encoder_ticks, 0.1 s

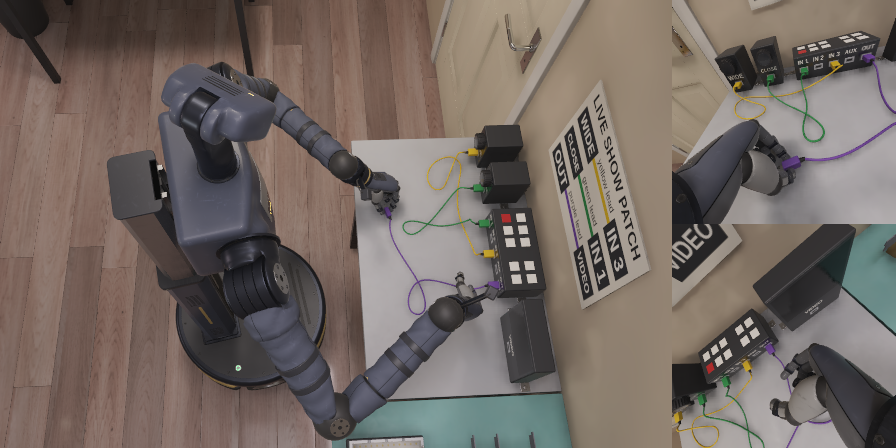R joints 21 50 -21 110 55 -71 111, 553 -248 952, 28 79 -54, 47 -60 -64, 19, tips 14 23 125, 15 70 125, 6 44 74, -10 40 66, -21 39 60. L joints 20 31 -57 115 4 -68 80, 451 38 818, 5 -37 -93, -99 -13 0, 3, tips 15 -33 124, 16 -58 126, 6 -44 75, -10 -40 66, -21 -39 59. Torso joints 735. Base. Camera 109 -556 2322, 12 36 -93, 97 -24 3
2290,2622,1808,3296,2677,1244,3308,19,14,23,125,15,70,125,6,44,74,-10,40,66,-21,39,60,2278,2396,1395,3357,2094,1278,2964,3,15,-33,124,16,-58,126,6,-44,75,-10,-40,66,-21,-39,59,735,0,0,2048

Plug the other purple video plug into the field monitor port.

2291,2622,1807,3296,2677,1244,3308,18,15,23,125,15,70,125,6,44,74,-10,40,66,-21,39,60,2278,2396,1395,3357,2094,1278,2964,0,16,-36,123,17,-53,124,6,-43,74,-10,-40,66,-21,-39,59,735,0,0,2048
